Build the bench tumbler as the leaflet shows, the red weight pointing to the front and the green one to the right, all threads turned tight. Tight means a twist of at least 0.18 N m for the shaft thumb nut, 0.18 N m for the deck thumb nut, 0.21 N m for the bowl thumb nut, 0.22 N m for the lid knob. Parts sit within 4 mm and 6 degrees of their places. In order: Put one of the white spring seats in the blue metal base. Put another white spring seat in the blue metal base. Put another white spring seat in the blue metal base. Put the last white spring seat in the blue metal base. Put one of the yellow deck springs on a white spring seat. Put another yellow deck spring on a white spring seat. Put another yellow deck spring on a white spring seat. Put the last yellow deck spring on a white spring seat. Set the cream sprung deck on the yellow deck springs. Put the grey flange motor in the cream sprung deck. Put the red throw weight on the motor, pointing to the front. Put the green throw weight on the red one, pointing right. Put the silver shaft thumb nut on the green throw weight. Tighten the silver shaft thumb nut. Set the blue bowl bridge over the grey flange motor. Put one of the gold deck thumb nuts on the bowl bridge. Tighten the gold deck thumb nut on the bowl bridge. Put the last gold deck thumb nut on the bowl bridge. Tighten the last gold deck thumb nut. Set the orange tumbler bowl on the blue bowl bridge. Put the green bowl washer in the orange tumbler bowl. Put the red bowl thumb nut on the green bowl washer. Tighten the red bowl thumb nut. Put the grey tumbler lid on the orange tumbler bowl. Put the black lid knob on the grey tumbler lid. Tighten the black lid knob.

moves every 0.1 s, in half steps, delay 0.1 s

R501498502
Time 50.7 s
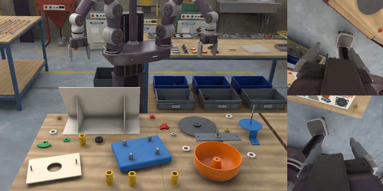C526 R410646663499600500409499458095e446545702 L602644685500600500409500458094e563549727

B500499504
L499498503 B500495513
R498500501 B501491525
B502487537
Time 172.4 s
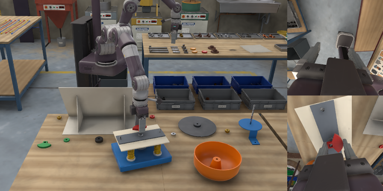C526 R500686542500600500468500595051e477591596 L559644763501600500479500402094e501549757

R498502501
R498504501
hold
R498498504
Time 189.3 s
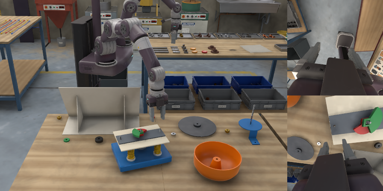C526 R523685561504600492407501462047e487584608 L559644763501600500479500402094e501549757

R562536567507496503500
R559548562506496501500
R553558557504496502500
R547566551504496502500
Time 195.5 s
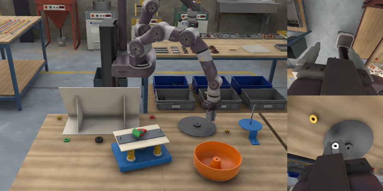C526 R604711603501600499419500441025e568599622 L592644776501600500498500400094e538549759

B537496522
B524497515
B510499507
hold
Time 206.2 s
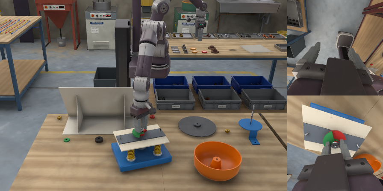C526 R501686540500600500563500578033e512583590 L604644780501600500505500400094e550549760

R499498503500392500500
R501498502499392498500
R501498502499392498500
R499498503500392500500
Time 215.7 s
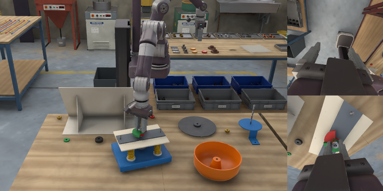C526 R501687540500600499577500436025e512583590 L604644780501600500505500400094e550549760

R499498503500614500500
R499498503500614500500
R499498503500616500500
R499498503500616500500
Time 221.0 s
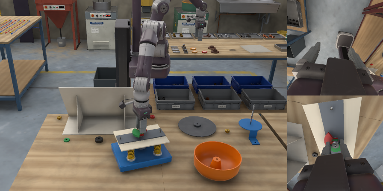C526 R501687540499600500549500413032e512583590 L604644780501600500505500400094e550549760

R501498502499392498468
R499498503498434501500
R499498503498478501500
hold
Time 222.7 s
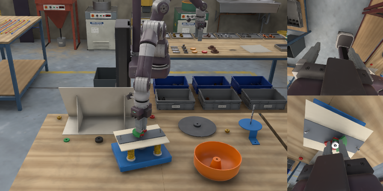C526 R501687539499600499429499430025e512583590 L604644780501600500505500400094e550549760

R499498503500618500500
R499498503500616500500
R499498503500616500500
R499498503500616500500
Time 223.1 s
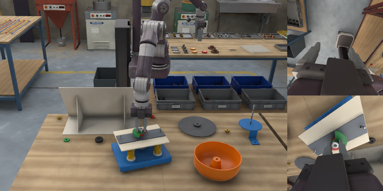C526 R501687539499600500401499513025e512583590 L604644780501600500505500400094e550549760

R499498503500616500500
R499498503500616500500
R499498503500616500500
R499498503500616500500
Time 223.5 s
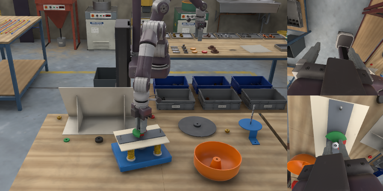C526 R501687539499600500448500585025e512583590 L604644780501600500505500400094e550549760

R501498502500616500500
R501498502500616500500
R501498502500616500500
R501498502500616500500
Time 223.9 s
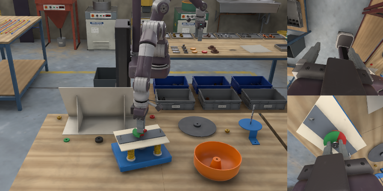C526 R501687539500600500534501594025e512583590 L604644780501600500505500400094e550549760

R501498502500618500500
R501498502500616500500
R501498502500608500510
R501498502500566500507
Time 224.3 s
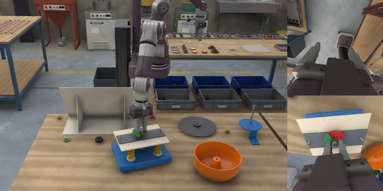C526 R501687539500600499595501532025e512583590 L604644780501600500505500400094e550549760

R499498503500522500500
hold
hold
hold
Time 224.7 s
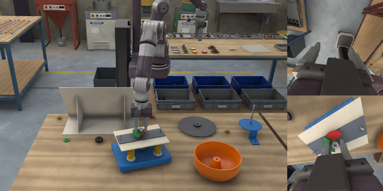C526 R501687540499600499600501503032e512583590 L604644780501600500505500400094e550549760

R501498502500450500500
R501498502500402500500
R499498503500386500500
R499498503500386500500
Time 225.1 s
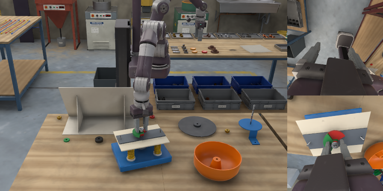C526 R501687540499600499587501549032e512583590 L604644780501600500505500400094e550549760

R499498503500386500500
R498498501500384500500
R498498501500384500500
R501498502500384500500
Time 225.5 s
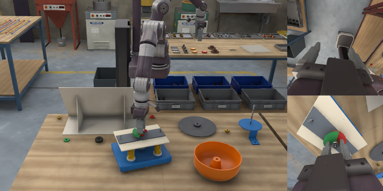C526 R501687539499600500517501599032e512583590 L604644780501600500505500400094e550549760

R501496502500386500500
R499496503502386499500
R499498503502386499500
R499500503500384500500
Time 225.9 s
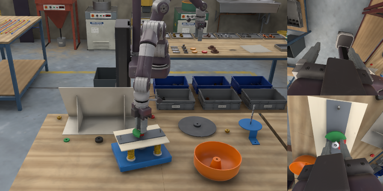C526 R501687539499600500434499575032e512583590 L604644780501600500505500400094e550549760

R499498503500384500500
R499498503500386500500
R501498502500386500500
R501498502500384500500
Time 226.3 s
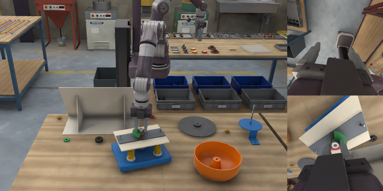C526 R501687540499600500400499497032e512583590 L604644780501600500505500400094e550549760

R498496501500386500500
R498498501500386500500
R499498503500386500500
R499498503500392500468
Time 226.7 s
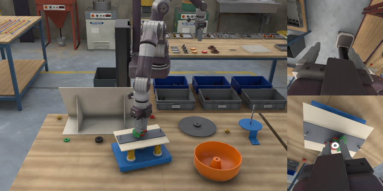C526 R501687539499600500440499420032e512583590 L604644780501600500505500400094e550549760

R499498503500434500500
hold
hold
R501498502499500498500
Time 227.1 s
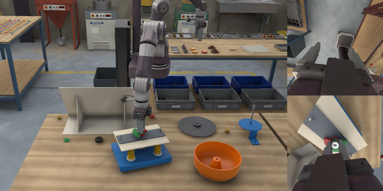C526 R501687539499600500476499403025e512583590 L604644780501600500505500400094e550549760

hold
hold
R499498503500546500500
R499498503500592500500
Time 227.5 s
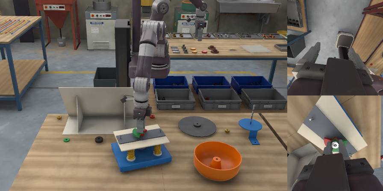C526 R501687539499600499471499404025e512583590 L604644780501600500505500400094e550549760

R499498503500606500500
R499498503500606500500
R501498502500606500500
R501498502500608500500
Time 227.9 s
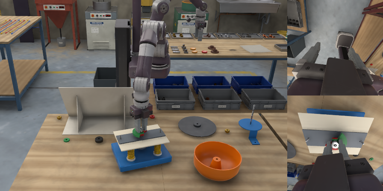C526 R501687539499600499411499455025e512583590 L604644780501600500505500400094e550549760

R499498503500608500500
R499498503500606500500
R499498503500608500500
R499498503500606500500
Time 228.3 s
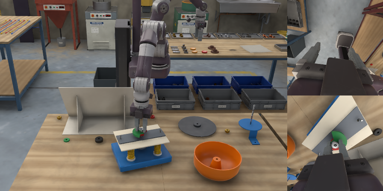C526 R501687539499600499406500535025e512583590 L604644780501600500505500400094e550549760

R499498503500606500500
R499498503500606500500
R499498503500608500500
R499498503500608500500
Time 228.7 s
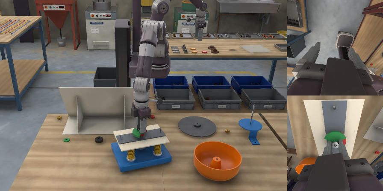C526 R501687539499600499462500593025e512583590 L604644780501600500505500400094e550549760

R499498503502608499500
R499498503500608500500
R499498503500608500500
R501498502500602500500
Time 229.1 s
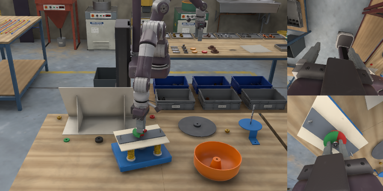C526 R501687539500600500542501591026e512583590 L604644780501600500505500400094e550549760

R499498503500568500500
R499498503500530500500
R499498503500512500500
hold
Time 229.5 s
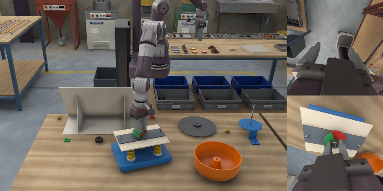C526 R501687540500600500575500566025e512583590 L604644780501600500505500400094e550549760

hold
R501498502500542500500
R501498502500580500500
R499498503500584500500
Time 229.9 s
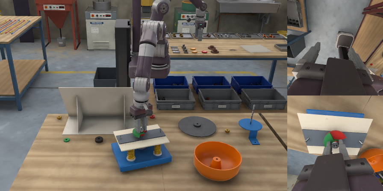C526 R501687539500600500588500547026e512583590 L604644780501600500505500400094e550549760

R499498503500568500500
R501498502500544500500
R501498502500524500500
R499498503500510500500
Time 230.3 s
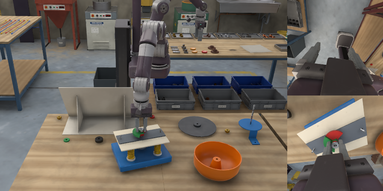C526 R501687539500600500600500506026e512583590 L604644780501600500505500400094e550549760

hold
hold
R499498503500502500512
hold
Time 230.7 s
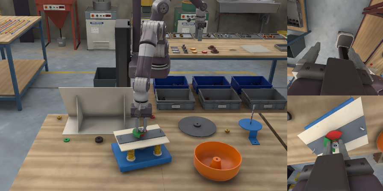C526 R501687539500600500600500503026e512583590 L604644780501600500505500400094e550549760

hold
hold
R504484502500498500500
R509460504
R525450510498494501497
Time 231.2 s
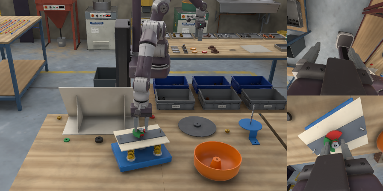C526 R501686540500600500600500503037e512583590 L604644780501600500505500400094e550549760

R550454523497486499500
R573462529497482499500
R588470534497478499500
R596474536499476498500
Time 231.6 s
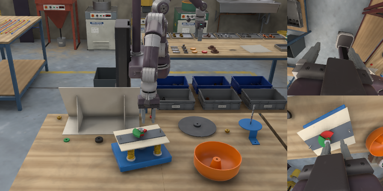C526 R512676543500600497599501512034e518573596 L604644780501600500505500400094e550549760

R598476535499474498500
R598478535499474498500
R597480538498476497500
R597482538498476497500
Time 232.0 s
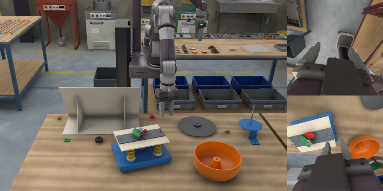C526 R533671551500600496595501531034e529567603 L604644780501600500505500400094e550549760

R599484537498474497500
R600484538498474497500
R599486537498474497500
R599488537498474497500
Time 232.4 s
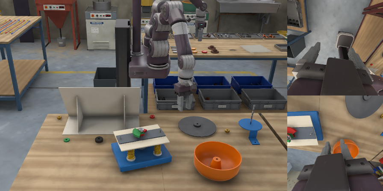C526 R555668559503600493588501548034e539563610 L604644780501600500505500400094e550549760

R600490538498474497500
R600492538498474497500
R599492537498474497500
R601494536500474496500
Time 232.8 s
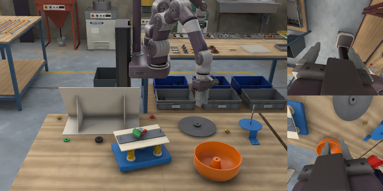C526 R578666567505600492576501564034e548562615 L604644780501600500505500400094e550549760

R601496536500476496500
R600500538500474496500
R600500538500474496500
R602500537498474494500
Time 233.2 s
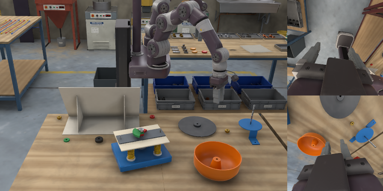C526 R600665575508599492563501578034e558565618 L604644780501600500505500400094e550549760

R599502537498474494500
R599504537500474496500
R602506537500474496500
R602508537498474494500
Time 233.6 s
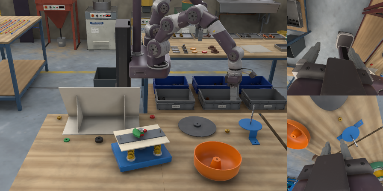C526 R623666583512599493546501589034e570570621 L604644781501600500505500400094e550549760

R600510538498474494500
R588514534500478496500
R572520528500482496500
R551522520500486496500
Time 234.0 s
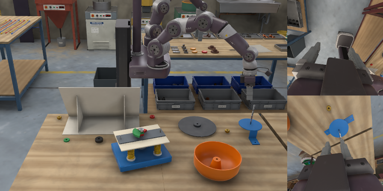C526 R644668591515599495529501596034e582580623 L604644781501600500505500400094e550549760

R525520510
R510514505499496498500
R504508502
R501504502
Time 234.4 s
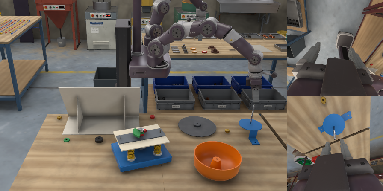C526 R652673594516599496523501597034e586586624 L604644780501600500505500400094e550549759

hold
hold
hold
hold
hold
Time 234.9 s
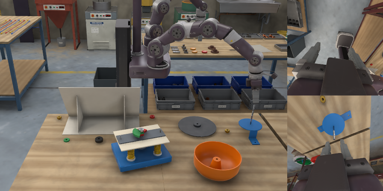C526 R652673594517598495522501597034e587586624 L604644781501600500505500400094e550549760

R497498499
R494498499
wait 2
R498496501
hold
